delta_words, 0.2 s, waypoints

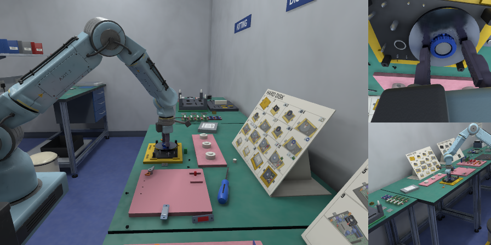R -73 352 870, 1 100 0, -35 0 94, 43. Base. Camera 1219, 0 29 96, 100 0 0

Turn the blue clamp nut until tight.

R down 2 away 1 tipaway 0 close 40
